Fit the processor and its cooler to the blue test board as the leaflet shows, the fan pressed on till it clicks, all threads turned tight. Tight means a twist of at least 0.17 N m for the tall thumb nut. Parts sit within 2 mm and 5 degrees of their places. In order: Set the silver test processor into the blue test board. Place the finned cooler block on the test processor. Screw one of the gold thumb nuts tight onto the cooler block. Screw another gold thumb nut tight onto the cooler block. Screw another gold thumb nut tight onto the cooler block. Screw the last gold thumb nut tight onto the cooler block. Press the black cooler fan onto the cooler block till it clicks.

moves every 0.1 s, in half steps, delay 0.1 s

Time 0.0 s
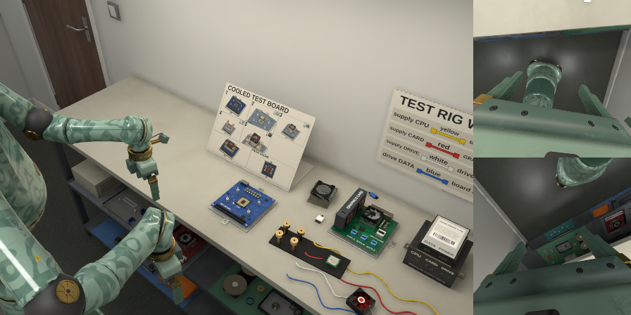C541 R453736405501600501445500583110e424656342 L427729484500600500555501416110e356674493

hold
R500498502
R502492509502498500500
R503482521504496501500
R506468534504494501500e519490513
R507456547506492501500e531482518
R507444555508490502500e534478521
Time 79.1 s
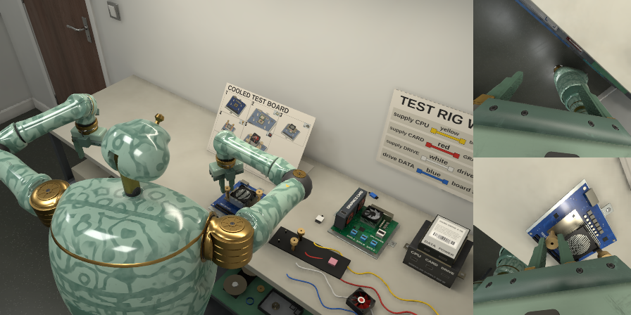C541 R486768522499600501598500519022e540715472 L375736527500600500596500473110e315698490

R502500500498612500500
R500500500498612500500
R500500500500612498500
R500500500500612498500
R500500500500612500500
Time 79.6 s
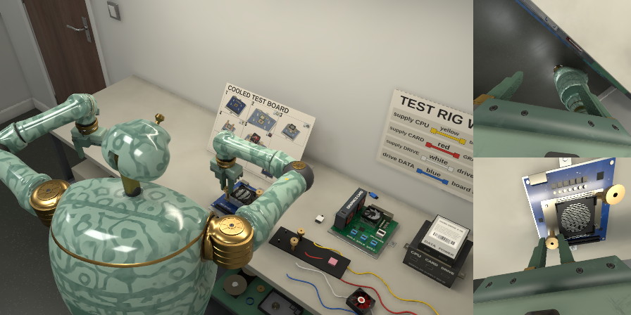C541 R486769522500600501565501424022e540707473 L375736527500600500596500473110e315698490

R500500500500612500500
R500498500500612500500
R500498500500612500500
R500498500500612500500
R500498500500612500500
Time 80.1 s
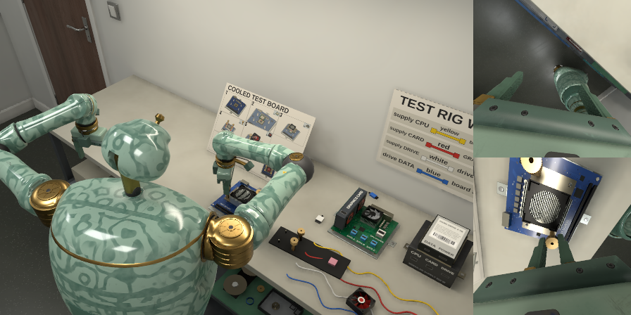C541 R486769521500600501466501406022e539700474 L375736527500600500596500473110e315698490

R500498500500612500500e491464504
R500498500500612500500
R500498502500612500500
R501498502500612502500
R501498502500612500500
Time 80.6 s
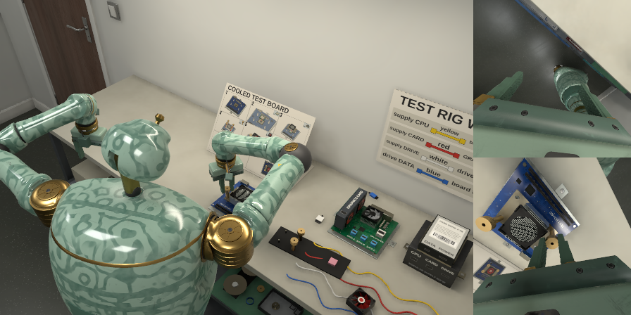C541 R486769521500600501401500483022e537691475 L375736527500600500596500473110e315698490

R501498502500612500500
R501498502500612500500
R501498502500612500500
R501498502500612500500e477458502
R501498502500604500500
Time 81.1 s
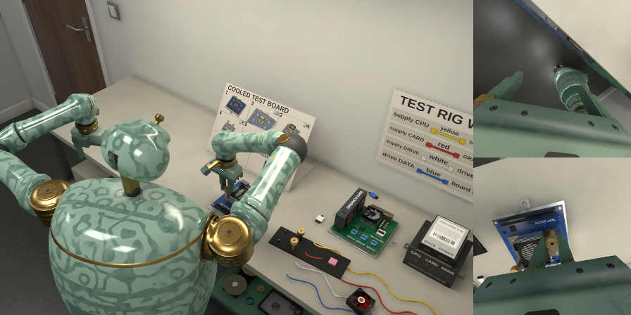C541 R486769521499600500437499578022e532682475 L375736527500600500596500473110e315698490

R501498502500566498500
R501498502500524498500
hold
hold
R502498500500498500510
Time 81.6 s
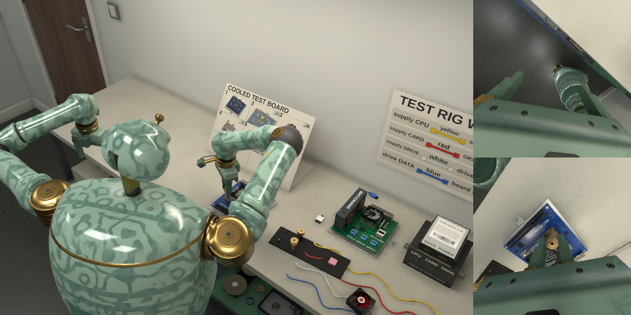C541 R486769521500600500463500593022e530679476 L375736527500600500596500473110e315698490

hold
hold
R500498500
R498498500500492498500
R499500498500452500500
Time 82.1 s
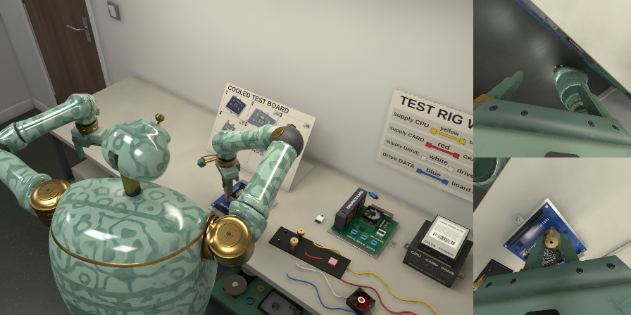C541 R486768522500600500460500592032e530679476 L375736527500600500596500473110e315698490

R500500498500410500500
R502500499500392500500
R500500498500390500500
R498500500500388500500
R500500500500388500500
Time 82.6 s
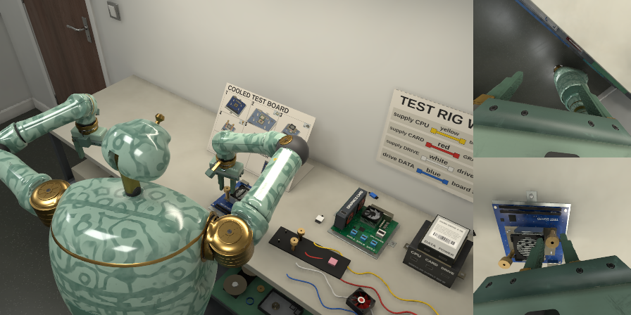C541 R486769522500600500402500520032e536688475 L375736527500600500596500473110e315698490

R500500498500388500500
R500500498500388500500
R500498500500388500500
R500498500500388500500
R500500500502390500500
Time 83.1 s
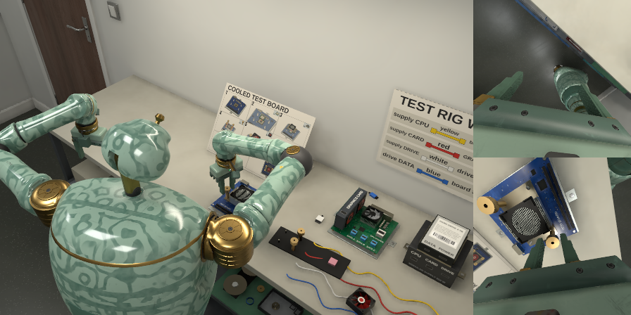C541 R486768522500600500434500424032e539697474 L375736527500600500596500473110e315698490

R500500498502390500500
R499500498500388500500e505522497
R498500500500388500500
R500500500500388500500
R502500499500388498500
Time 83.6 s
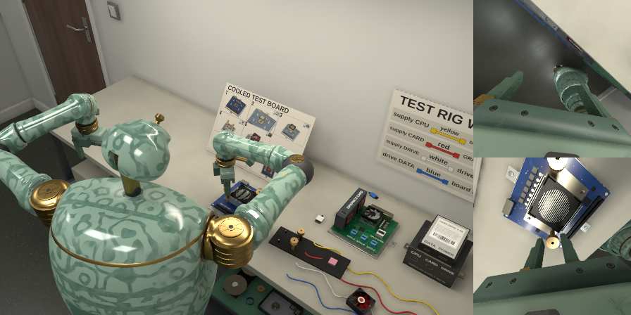C541 R486769522499600500533500406032e540705473 L375737527500600500596500473110e315698490

R500500498500388500500
R499500498500388500500
R500500500502388500500
R500500500502388500500
R500500498500388500500
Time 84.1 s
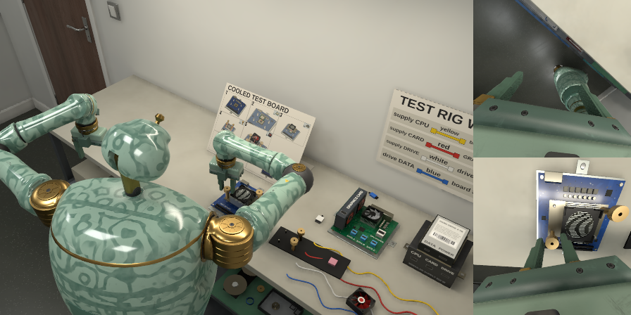C541 R487769522500600501598501483032e540712472 L375736527500600500596500473110e315698490

R499498498500388500500
R498498500500388500500
R500500500500388500500
R500500498500388500500
R500500498500396500486
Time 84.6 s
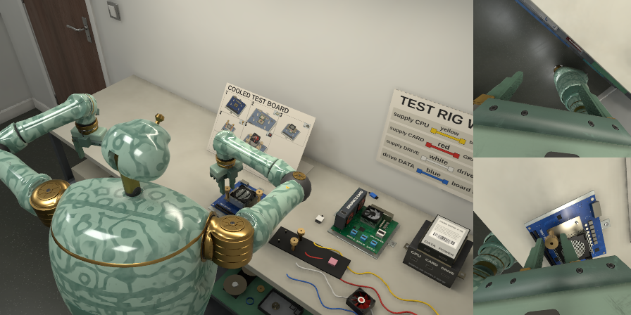C541 R486768522500600500563500577032e539719472 L375736527500600500596500473110e315698490

R499500498500436500500
R500500500500478500500
R500500500500496500492
R500500500500508500500
R500500500500548500500
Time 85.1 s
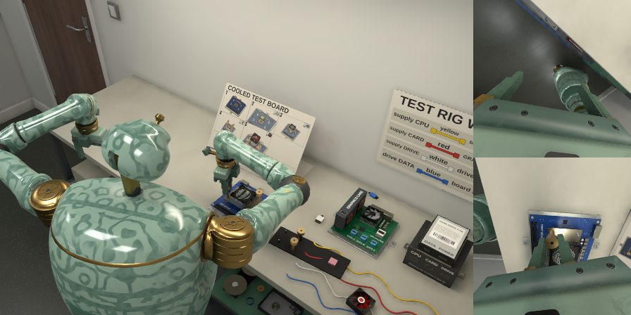C541 R486768521500600500540500592022e539721472 L375736527500600500596500473110e315698490

R500500500500590500504
R500500500500608500500
R500500500500612500500
R500500500500612500500
R502500500500612500500
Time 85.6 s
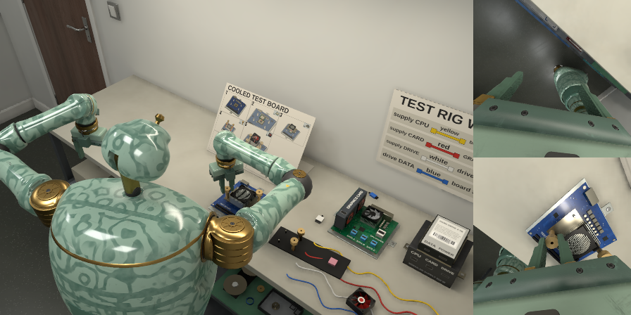C541 R486769521499600500598500520022e540714472 L375736527500600500596500473110e315698490

R502500500500612500500
R501498502500614500500
R501498502500612500500
R501498502500612500500
R502498500500612500500
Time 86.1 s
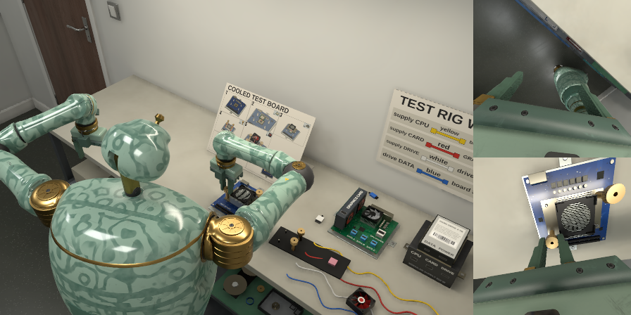C541 R486769521499600501565501424022e540707473 L375736527500600500596500473110e315698490

R502498500500612500500
R502498500498612500500
R502498500498612500500
R502498500498612500500
R502498500498612500500
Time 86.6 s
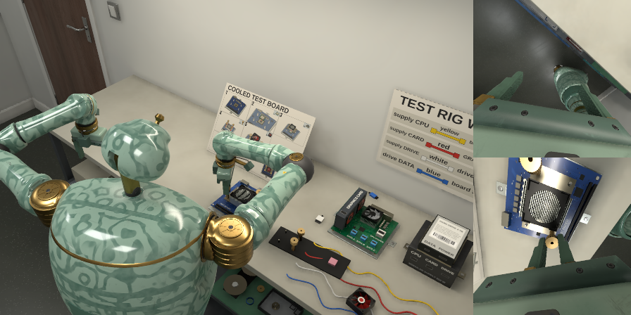C541 R486769522499600501466500406022e539700474 L375736527500600500596500473110e315698490

R502498500500612500500
R502498500500612500500
R502498500498612500500e486462505
R502498500498612500500
R502498500500612500500
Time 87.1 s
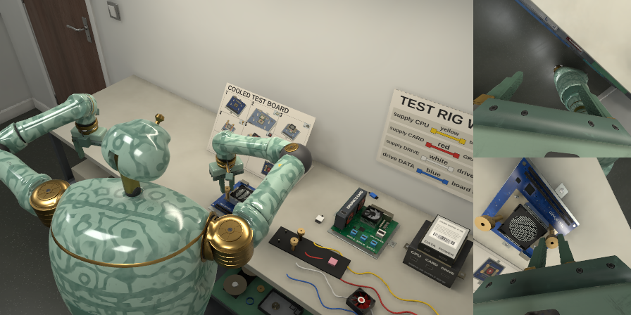C541 R486769522499600501401499483022e537691475 L375736527500600500596500473110e315698490

R502498500500612500500
R502498500500612500500
R500498500500612500500
R500496500500612500500
R500496500500604500500
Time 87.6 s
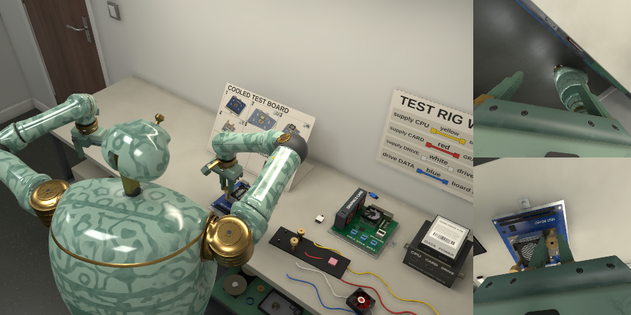C541 R486769521499600501437499578022e533683475 L375736527500600500596500473110e315698490

R500496500500566500500
R500496500500524500500
hold
hold
R500496500500500500510
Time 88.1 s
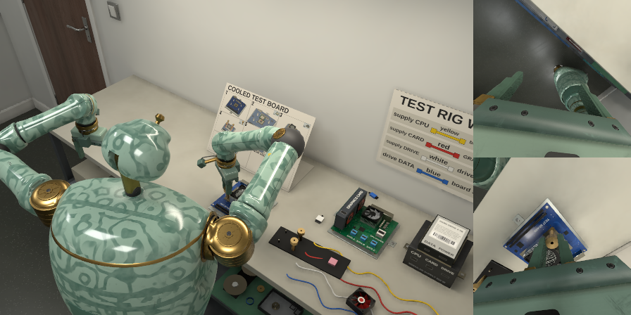C541 R486769521500600501463499593022e531680475 L375736527500600500596500473110e315698490

hold
hold
hold
R500500500500490500500
R500500500500452500500
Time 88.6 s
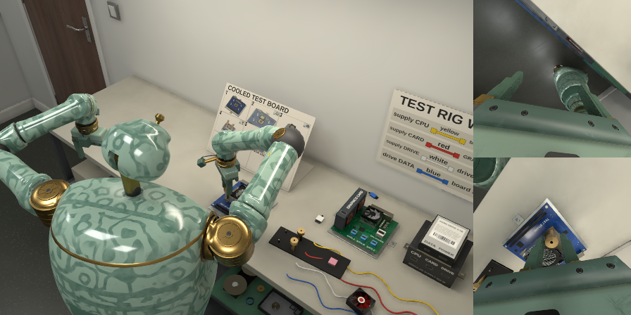C541 R486768522500600501460499592032e531680475 L375736527500600500596500473110e315698490

R500500498500412500500e513520499
R500500498500392500500
R500500498500388498500
R500500498500388498500
R500500500500388500500
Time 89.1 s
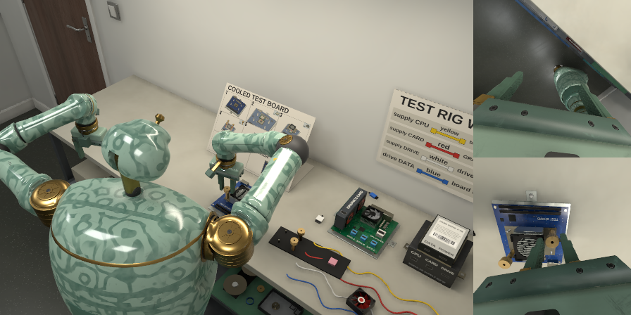C541 R486769522500600501402500521032e536688475 L375736527500600500596500473110e315698490

R498500500500388500500
R500500500500388500500
R500498498500388500500
R500498498500388500500
R500500498500388498500
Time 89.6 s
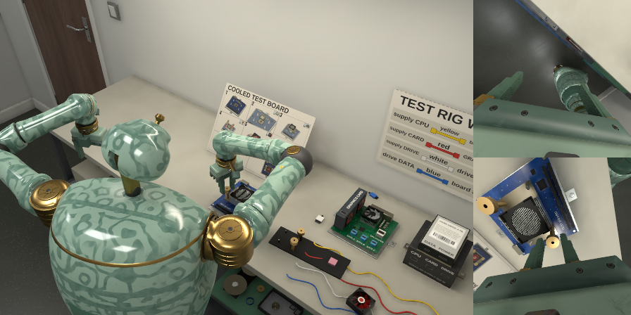C541 R486768522499600500434500425032e539697474 L375736527500600500596500473110e315698490

R500500500500388500500
R498500500500388500500
R500500498500388500500
R500500498500388500500
R500500500502390500500
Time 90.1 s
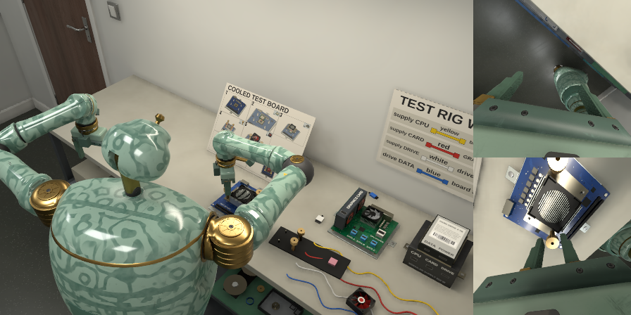C541 R486768522500600500534500406032e540705473 L375736527500600500596500473110e315698490

R500500500502390500500
R500500498500388500500
R499498498500388500500
R498498500500388500500
R500500500500388500500
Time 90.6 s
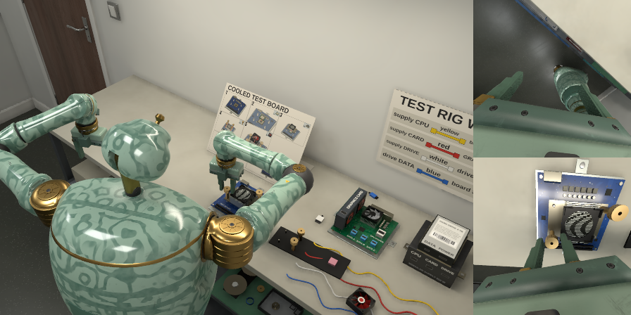C541 R486768522500600500598500482032e540713473 L375736527500600500596500473110e315698490

R500500500502388500500
R500500498502388500500
R500500498500388500500
R498500500500388500500
R498500500500396500486
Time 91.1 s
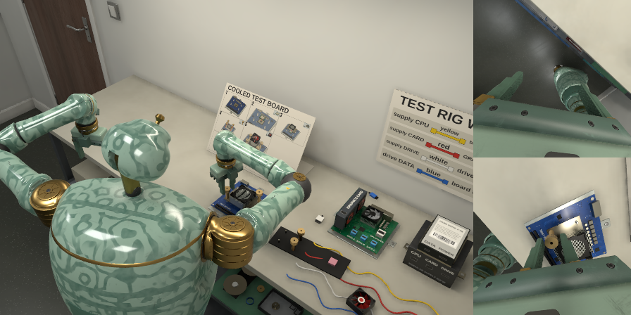C541 R486769522500600500564500577032e539720472 L375736527500600500596500473110e315698490

R500498498500434500500
hold
R502498500500496500493
R502498500500508500500
R502498500500548500500
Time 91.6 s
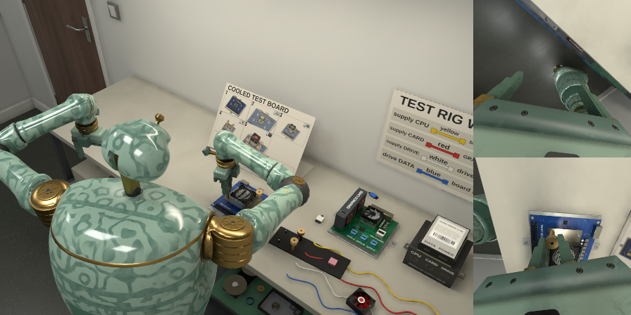C541 R486769522500600500540500592022e538722472 L375736527500600500596500473110e315698490

R502498500500592500500
R502498500500610500500
R502498500500614500500
R502498500500616500500
R502498500500616500500
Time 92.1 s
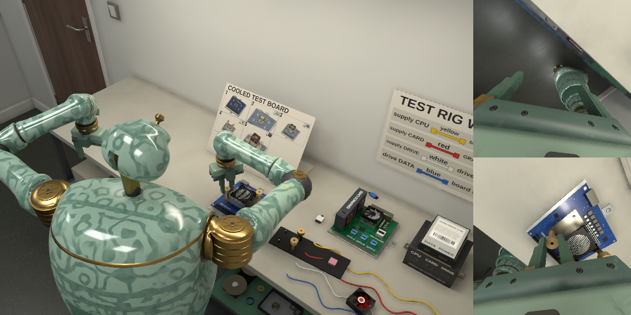C541 R486769522499600501598501521022e540715472 L375736527500600500596500473110e315698490

R502498500500614500500
R502498500500614500500
R502498500500614500500
R502498500500616500500
R502498500498616500500
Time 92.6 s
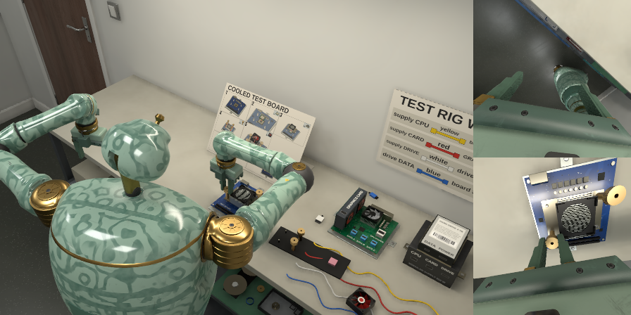C541 R486769522499600501566501425022e540708473 L375736527500600500596500473110e315698490

R502496500498614500500
R502496500500614500500
R502496500500616500500e495462505
R502496500500616500500
R502496500500614500500
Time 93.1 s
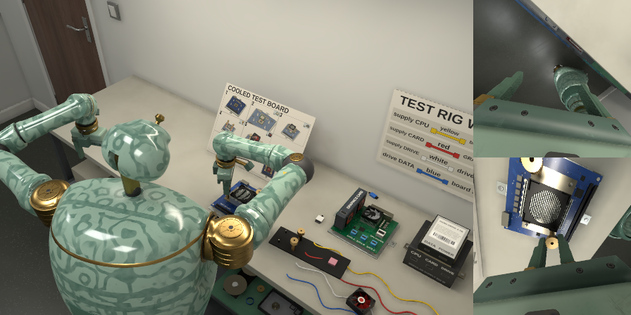C541 R486769521499600501467501406022e540700474 L375736527500600500596500473110e315698490

R502496500498614500500
R502496500498616500500
R502496500500616500500
R502496500500614500500
R502496500500614500500
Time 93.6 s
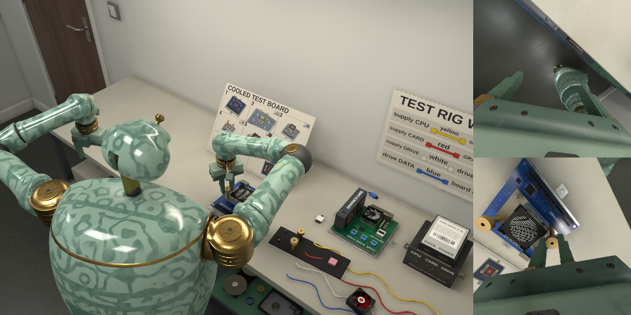C541 R486769521500600501402500482022e537692475 L375736527500600500596500473110e315698490

R501496502500616500500
R501496502500614500500e481460503
R502496500500614500500
R502496500500616500500
R502496500500608500500
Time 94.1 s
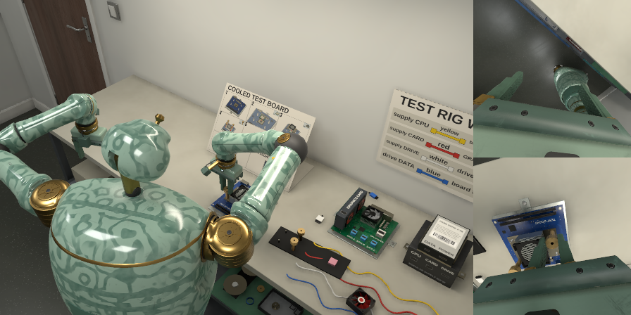C541 R486769521499600501436499577022e533683475 L375737527500600500596500473110e315698490

R502496500500568500500
hold
hold
hold
R502496500500502498510
hold
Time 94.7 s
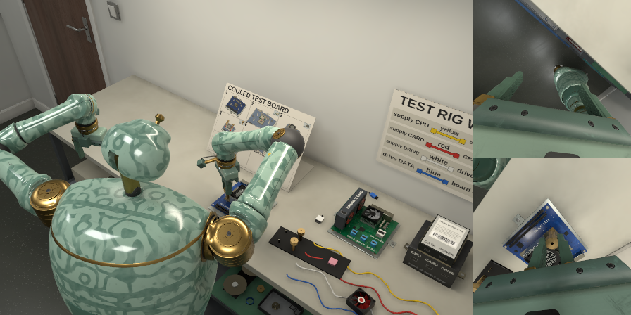C541 R486769521499600501462499592022e531680475 L375736527500600500596500473110e315698490

R502496500500500500500
hold
R500500500500474500500
R498500500500428500500
R500498498500396500500
